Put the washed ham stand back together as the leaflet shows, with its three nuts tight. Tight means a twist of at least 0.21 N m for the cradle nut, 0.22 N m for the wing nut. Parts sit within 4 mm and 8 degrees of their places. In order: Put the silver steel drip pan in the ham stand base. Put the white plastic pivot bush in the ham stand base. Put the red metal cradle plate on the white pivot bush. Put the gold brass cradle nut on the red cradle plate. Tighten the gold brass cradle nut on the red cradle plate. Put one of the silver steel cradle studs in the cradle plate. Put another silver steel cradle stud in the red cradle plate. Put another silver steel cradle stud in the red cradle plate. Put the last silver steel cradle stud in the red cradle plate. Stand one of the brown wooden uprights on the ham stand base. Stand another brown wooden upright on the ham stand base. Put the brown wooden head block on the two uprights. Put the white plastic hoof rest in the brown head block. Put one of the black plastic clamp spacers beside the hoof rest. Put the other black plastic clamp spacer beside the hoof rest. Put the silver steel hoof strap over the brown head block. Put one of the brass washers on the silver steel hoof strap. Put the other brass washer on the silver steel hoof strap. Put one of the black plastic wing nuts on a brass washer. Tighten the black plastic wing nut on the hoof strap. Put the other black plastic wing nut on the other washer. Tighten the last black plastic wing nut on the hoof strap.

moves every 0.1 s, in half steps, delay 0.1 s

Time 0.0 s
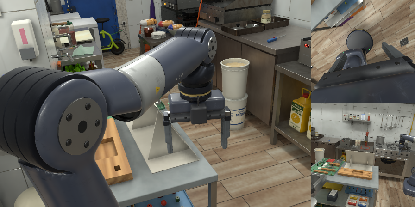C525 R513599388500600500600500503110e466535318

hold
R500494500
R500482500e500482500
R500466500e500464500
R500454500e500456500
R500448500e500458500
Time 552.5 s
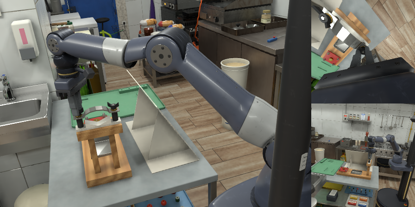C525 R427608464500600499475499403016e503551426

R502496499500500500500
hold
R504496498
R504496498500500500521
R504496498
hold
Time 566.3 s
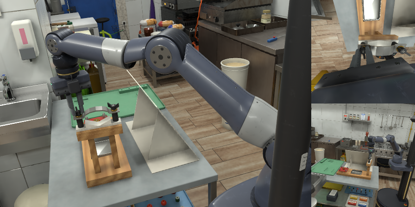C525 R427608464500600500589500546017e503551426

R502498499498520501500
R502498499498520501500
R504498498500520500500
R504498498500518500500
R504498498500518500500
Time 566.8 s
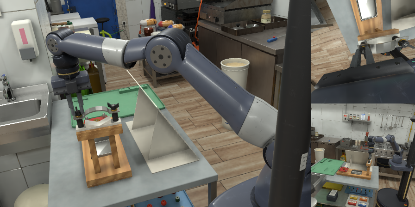C525 R427608464500600499596500529017e503551426

R504498500500518500500
R503498501500518500500
R502498499500518500500
R504498498500518500500
R504498498500518500500
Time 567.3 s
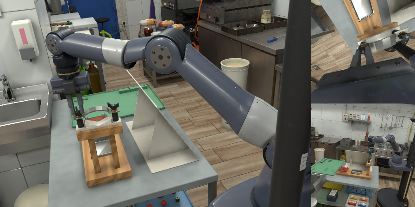C525 R427608464500600499599500513016e503551427

R504498498500520500500
R504498498500518500500
R504498498500514500500
R503498501500510500500
R503498501500508500500
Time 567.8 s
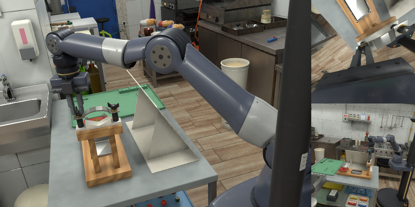C525 R427608464500600499600500498016e503551426

R504498498500498500500
hold
hold
hold
hold
R504498498500500500521
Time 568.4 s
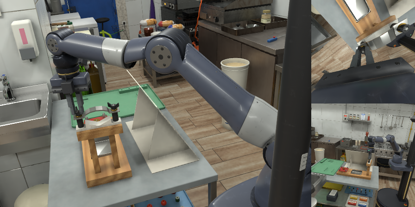C525 R427608464500600499600500498016e503551427

hold
hold
hold
hold
hold
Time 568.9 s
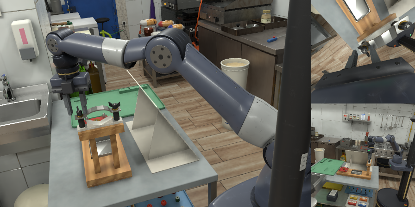C525 R427608464501600499600499498037e503551426

R502494499
R503488501
R504478500
R504468498
R504466498
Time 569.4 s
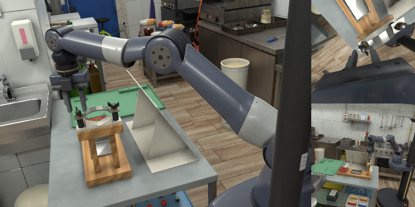C525 R427606464501600499600499498037e502551427

R504474498
R504482498
hold
hold
hold
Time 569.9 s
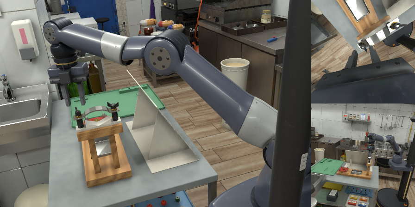C525 R427600464501600499600499498037e502552427

R505490498
R509480491500500500533
R514470478
R522464466
R531462453
R537464441
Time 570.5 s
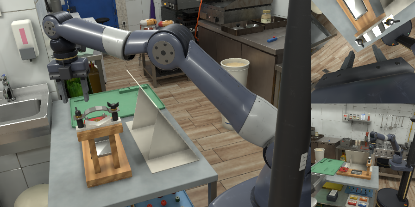C525 R429596461501600499600499498057e505547424

R541464435
R543466435
R540468438
R535472442500500500500
R529478456
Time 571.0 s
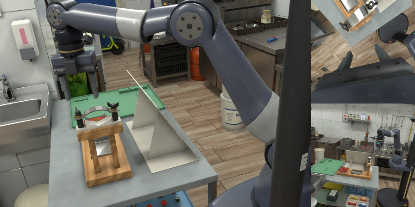C525 R439586445501600499600499498070e518531413

R521484473
R510492489
hold
hold
hold
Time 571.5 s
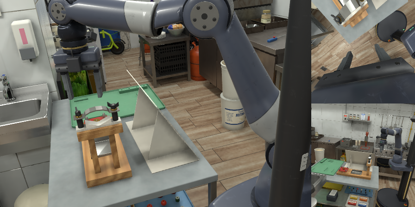C525 R443582436501600499600499498070e524527409

hold
hold
hold
hold
hold
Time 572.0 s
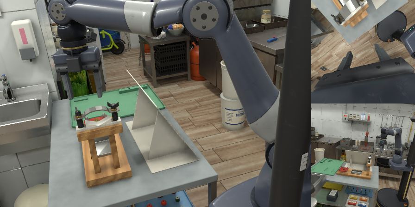C525 R443582436501600499600499498070e523527409

hold
hold
hold
hold
hold
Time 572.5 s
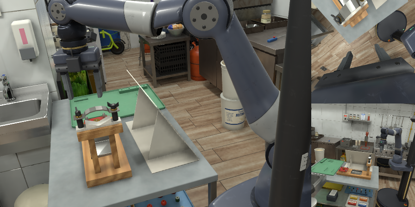C525 R443582436501600499600499498070e523527409

done
